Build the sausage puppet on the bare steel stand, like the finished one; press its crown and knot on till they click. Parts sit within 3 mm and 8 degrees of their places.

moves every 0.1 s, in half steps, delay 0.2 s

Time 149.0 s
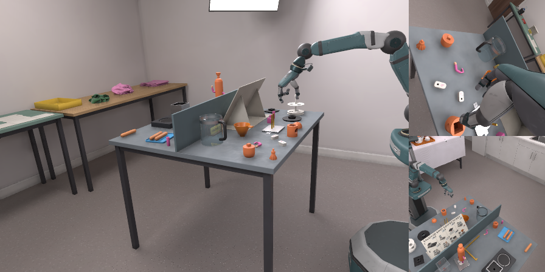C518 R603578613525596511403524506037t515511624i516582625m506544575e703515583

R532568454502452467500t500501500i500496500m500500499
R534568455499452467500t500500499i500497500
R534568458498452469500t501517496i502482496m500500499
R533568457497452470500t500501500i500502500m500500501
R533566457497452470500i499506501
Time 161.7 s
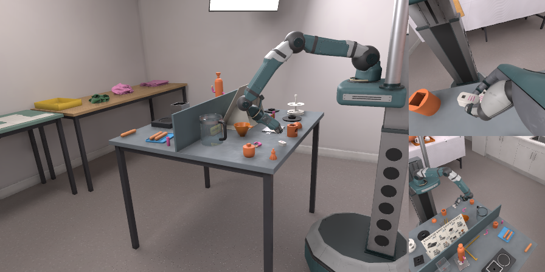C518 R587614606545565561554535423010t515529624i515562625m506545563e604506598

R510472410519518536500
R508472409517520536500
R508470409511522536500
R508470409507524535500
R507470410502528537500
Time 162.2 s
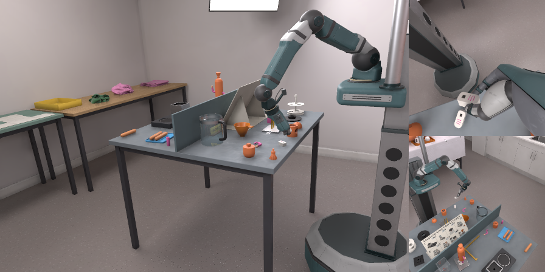C518 R589606578534563570524566429010t515529624i515562625m506545563e616487579

R508470412498530536500
R507468413494530532500
R507470416492530527500
R505478433492524522500
R503484454492516515500
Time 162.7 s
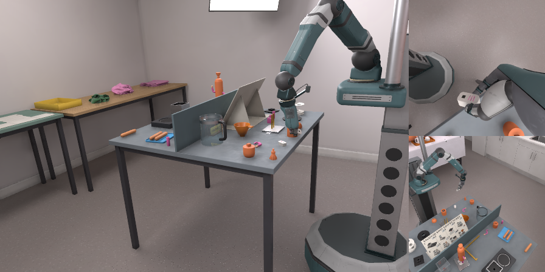C518 R592598552529573563483568429010t515529624i515562625m506545563e630475570

R501492477495508509500
R501498493
hold
hold
hold
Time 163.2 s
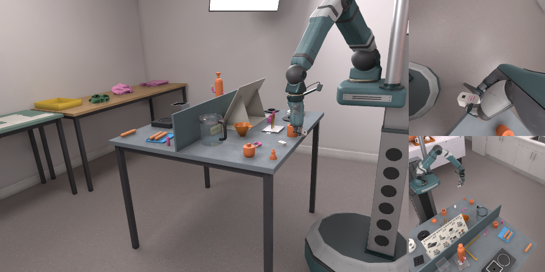C518 R593594540527579554465561429010t515529624i515562625m506545563e636471568

B500500495
B500500487
B500500477
R499500504 B500500468
R500500503500502500500 B500500459
B500500451
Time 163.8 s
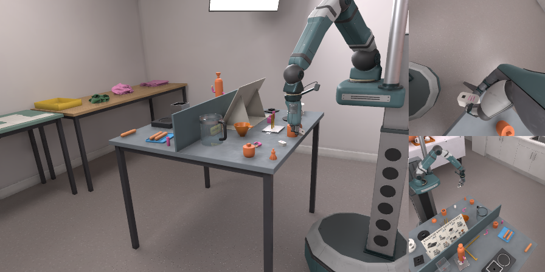C518 R591594544529579554463561430010t515529624i515562625m506545563e635471570

R499500502 B500500444
B500500438
B500500433
B500500428
B500500424
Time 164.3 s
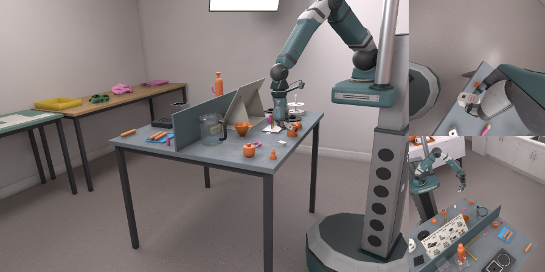C518 R583594566539579547449561439010t515529624i515562625m506545563e632471583

B500500422
R502498501 B501500421
B501500420
B500500421
B500500423
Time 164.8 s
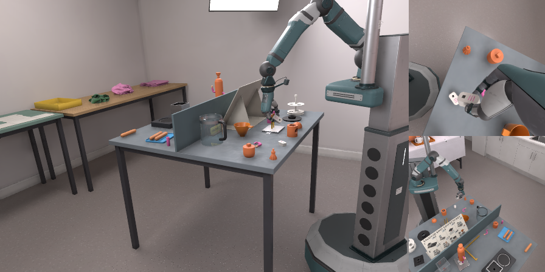C518 R581594600551579533434561456010t515529624i515562625m506545563e632471603

B500500426
R500500500 B500500429
B500500435
B501500441
B501500448
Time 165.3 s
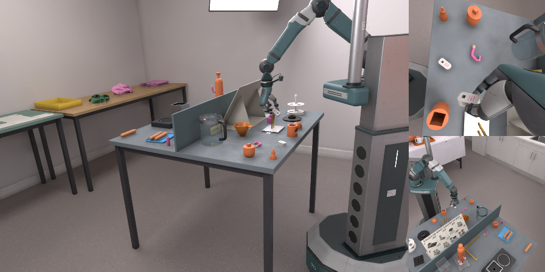C518 R588594634558579517424561477010t515529624i515562625m506545563e637471621

B500500455
B500500464
R500500497 B500500473
B500500481
R498500499 B500500490
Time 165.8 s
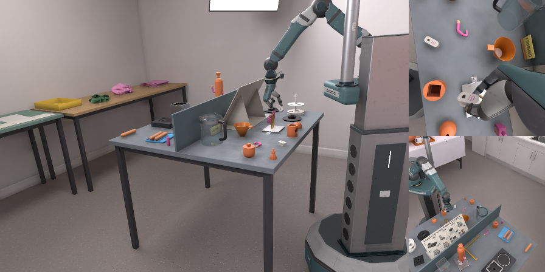C518 R598594654561579506421561492010t515529624i515562625m506545563e644471632

B498500496
B493500495
B485500489
B477501482
B470501476
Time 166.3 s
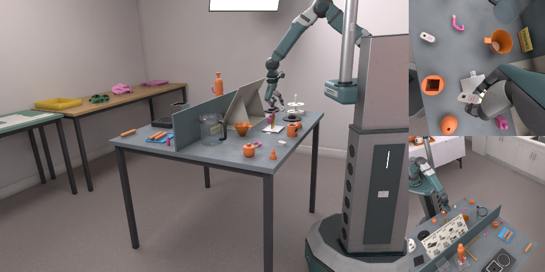C518 R600594657561579503421561495010t515529624i515562625m506545563e645471633

B463501473
B457501468
B451502461
B446502456
B441503453
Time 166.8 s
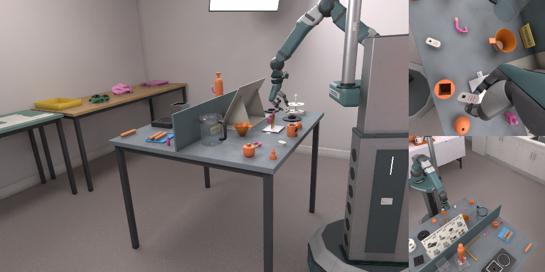C518 R605594649561579497421561503010t515529624i515562625m506545563e648471621

R501500498 B438503450
B435503448
B432503446
B430504443
B429504443
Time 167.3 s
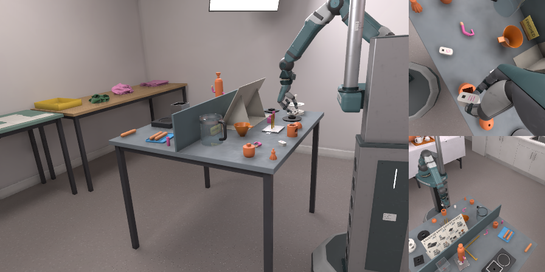C518 R613594632559579486423561518010t515529624i515562625m506545563e650471597

B430504445
B431504445
B433504446
B435504448
B438503451
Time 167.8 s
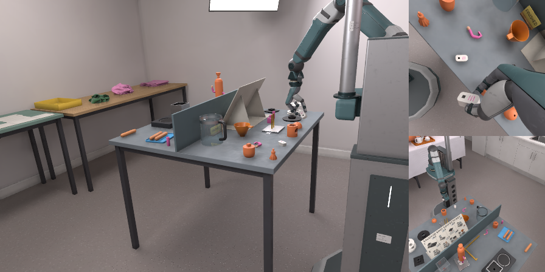C518 R618594612555579473428561534010t515529624i515562625m506545563e646471569

B442503455
B448503458
B453502462
B458502468
Rt501521493 B464502473
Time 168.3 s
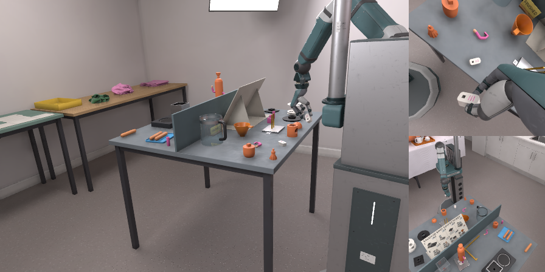C518 R618594593549579463436561547010t515529624i515562625m506545563e638471546

B471501479
R500500503 B479501486
R499500502 B486501491
B494501496
hold
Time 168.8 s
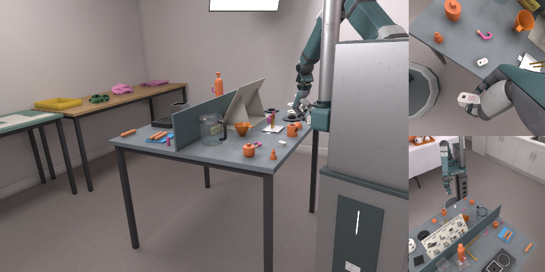C518 R617594583544579459442561554009t515529624i515562625m506545563e631471535

hold
hold
hold
hold
hold
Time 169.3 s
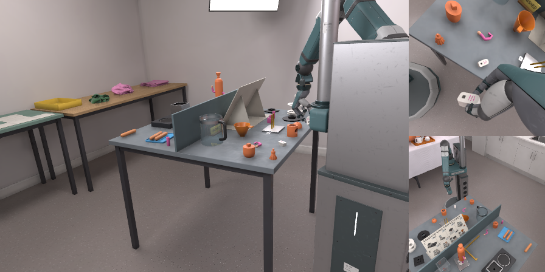C518 R616594583544579458442561554009t515529624i515562625m506545563e630471534

hold
hold
R497500519506512502500 B500500500
R496500541513524503500
R493500563518536507500
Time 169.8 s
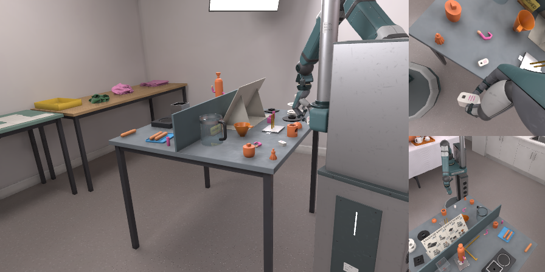C518 R616594583544579458442561554009t515529624i515562625m506545563e630471534

R491500577523546510500
R490500584528552514500
R489500586528552517500
R489500586527550518500
R489500589525550520500
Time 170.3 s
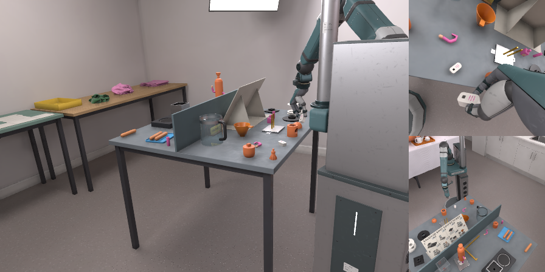C518 R613595600522589461463545581009t515529624i515562625m506545563e632474537

R490500587526550522500
R490500587526548525500
R490502587526546528500
R490504587526546531500
R489504589526544534500
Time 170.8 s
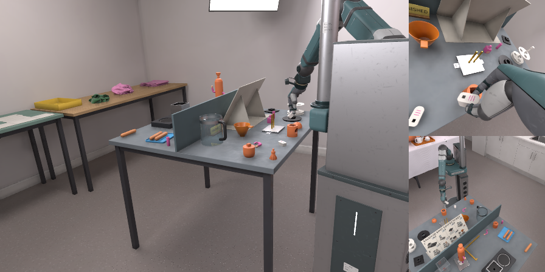C518 R608595625488597480499520598009t514529624i515562625m506545563e633480543

R489504589525542535500
R489504589525540538500
R489506589525538541500t503520493
R489512586524536542500
R490518579523530541500
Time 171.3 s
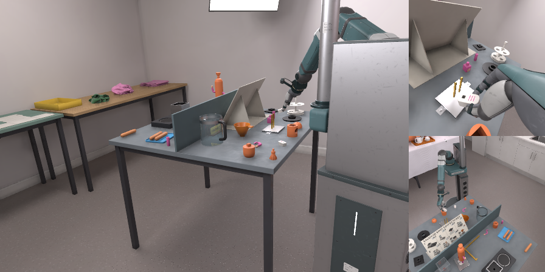C518 R604596651456589512536504593009t514529624i515562625m506545563e633492551

R495528551516520527500
R499534523508508512500
R502522507
hold
hold
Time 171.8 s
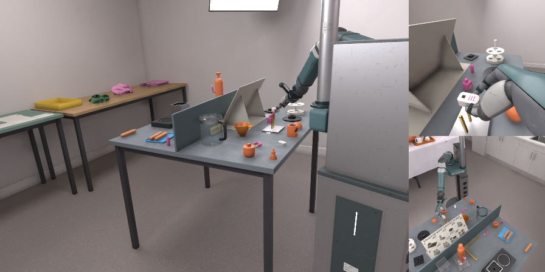C518 R600601668439570537555504584009t515530624i515562625m506545563e632509557

R501500498
hold
R500506500
R499512502
R499514502
R498514499
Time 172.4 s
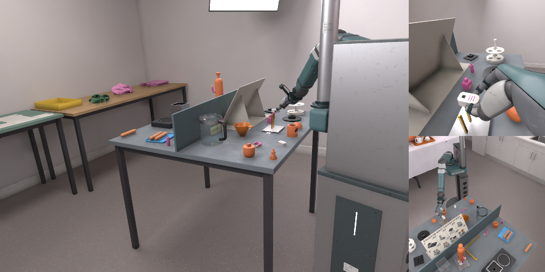C518 R601603668439570537555504584009t515530624i515562625m506545563e632510558

R501516498
R501524498
R498532499
R498538499
R501540498
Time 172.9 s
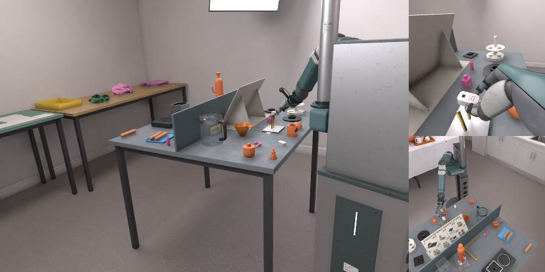C518 R600608668439570537555504584009t516530624i515563625m506545563e632514558

R500540500
R500540500
R500540497
R501536498
R500530500
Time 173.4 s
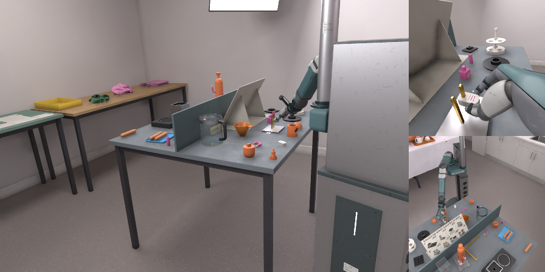C518 R600619669439570537555504584009t516530624i515563625m506545563e631524560

R500522500
R500514497
R500508497
hold
hold
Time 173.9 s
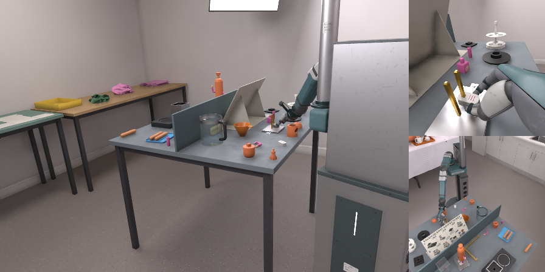C518 R600626669439570537555503584009t516530624i515563625m506545563e631530560

R500490500
R500478500
R500468500
R501464498
R501466498
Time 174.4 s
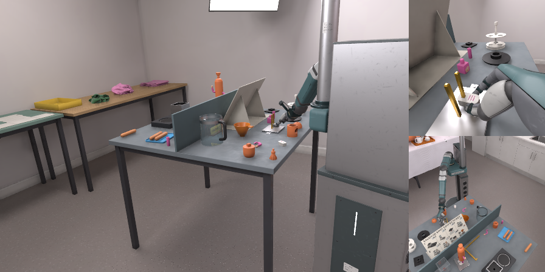C518 R600624669439570537555504584009t516530624i515563625m506545563e631529560

R500468500
R500466500
R500466497
R501468498
R501468498
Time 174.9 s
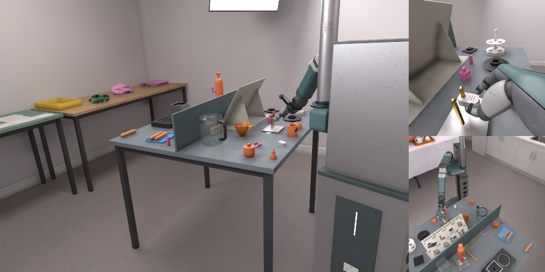C518 R600615669439570537555503584009t516530624i515563625m506545563e631520560

R501466498
R501466498
R501470498t501520494
R501472498
hold
